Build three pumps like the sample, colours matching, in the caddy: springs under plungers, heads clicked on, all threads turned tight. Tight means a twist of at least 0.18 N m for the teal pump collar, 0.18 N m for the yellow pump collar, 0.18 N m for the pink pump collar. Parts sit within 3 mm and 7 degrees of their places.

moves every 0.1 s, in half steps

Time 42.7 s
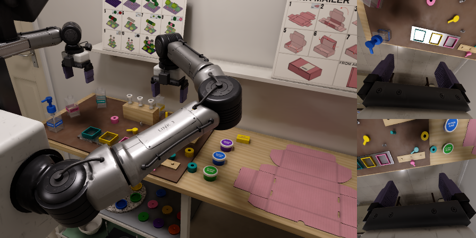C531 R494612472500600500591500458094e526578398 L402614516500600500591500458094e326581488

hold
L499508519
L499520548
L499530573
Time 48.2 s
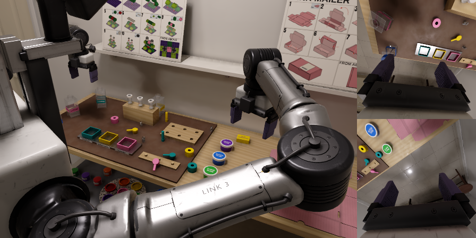C531 R552605411500600500566500425094e552572330 L399622537500600500591500459094e339592485

L421500502500492500500 B504490477
L423500501500492500500 B504490477
L425500500500490500500 B504491478
L428500498500490500500 B504491479
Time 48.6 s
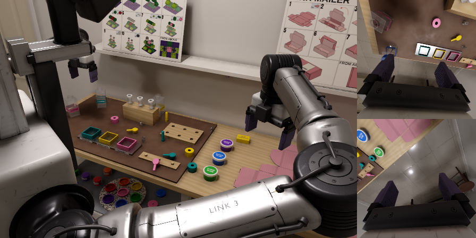C531 R560605400500600500561500421094e554572319 L399622537500600500591500459094e342595482

L432500501500492500500 B504492480
L434500500501494502500 B504492481
L438500499501494502500 B504493482
L443500499500494500500e472512479 B504494484
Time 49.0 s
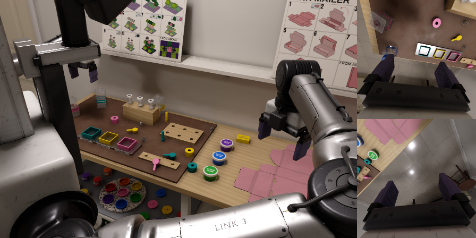C531 R566605390500600500557500418094e556572310 L399622537500600500591500458094e345597480

L448500501500492500500e476514481 B503494485
L453500501500494500500e479514482 B503494486
L457502496500494500500e483512486 B503495487
L463500499 B502496489
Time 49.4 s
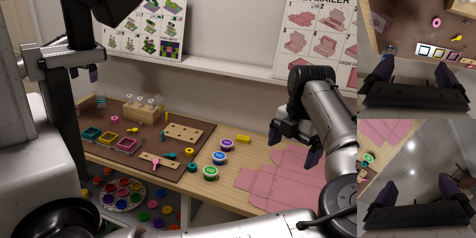C531 R570605383500600500553500415094e556572303 L399623537500600500591500459094e347600478

L466498500500496500500 B502497490
L470500498 B502497492
L478500501500498500500 B502497494
L484500500500498500500 B501498495
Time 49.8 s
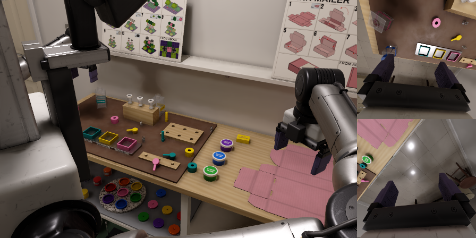C531 R572605379500600500551500414094e557572300 L399622537500600500591500458094e349601477

L488500500 B501499496
L493500499
hold
L500500500
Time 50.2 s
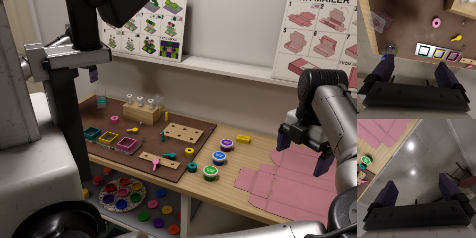C531 R572605378500600500551500414094e557572299 L399622537500600500591500458094e349601477

hold
hold
hold
L500494512502496499500
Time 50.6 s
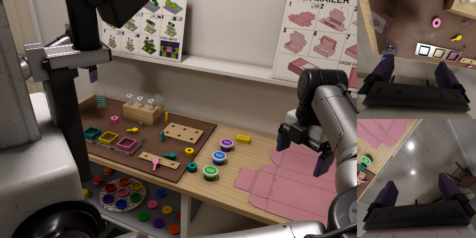C531 R572605378500600500551500414094e557572299 L399622537500600500591500458094e349601477

L501494527506490499480
L503510551511482496500
L502532572518476495500
L501550590524468494500
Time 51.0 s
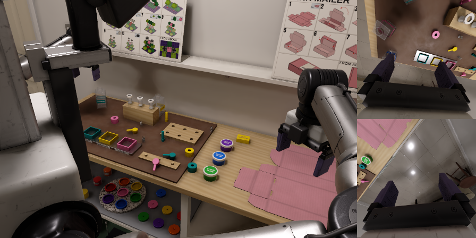C531 R572605378500600500551500414094e557572299 L400625546502600507595500469092e352600479

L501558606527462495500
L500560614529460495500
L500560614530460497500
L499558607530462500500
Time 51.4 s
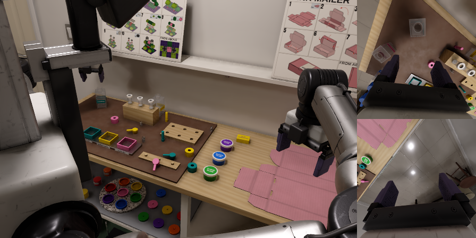C531 R572605378500600500551500414094e557572299 L400637569501596527600500497074e361598485

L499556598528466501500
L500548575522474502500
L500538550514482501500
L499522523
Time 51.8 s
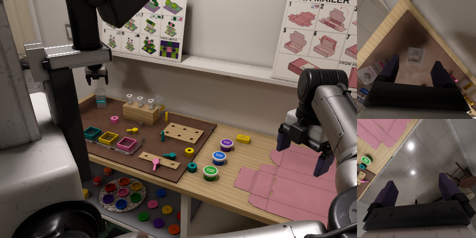C531 R572605378500600500551500414094e557572299 L400646584494592539599500515074e373597491

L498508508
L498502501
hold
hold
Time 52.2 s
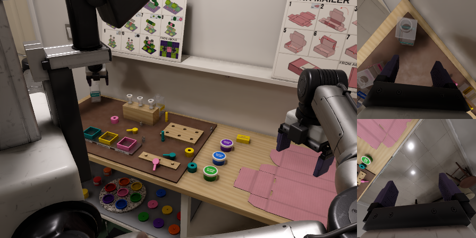C531 R572605378500600500551500414094e557572299 L400648586493591541599500517074e374597491

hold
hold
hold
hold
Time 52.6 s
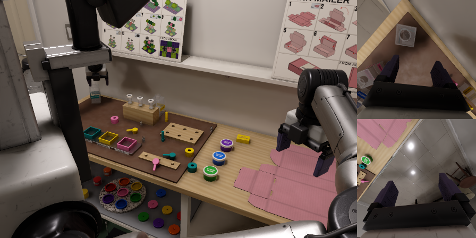C531 R572605378500600500551500414094e557572299 L400648586493591541599500517074e374597491

hold
hold
B499501500
B495507499
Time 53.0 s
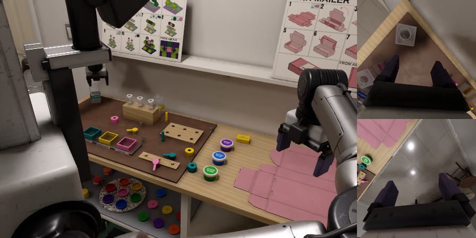C531 R572605378500600500551500414094e557572299 L400648586493591541599500517074e374597491

B490515497
B488519496
B491513498
hold
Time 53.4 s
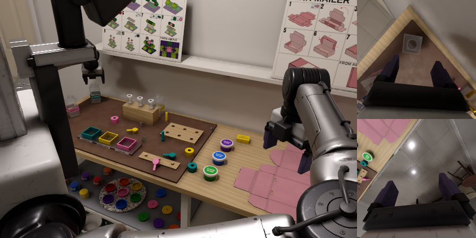C531 R565606381500600500550500413094e550572301 L394647590493591541599500516074e369597495

hold
hold
hold
hold
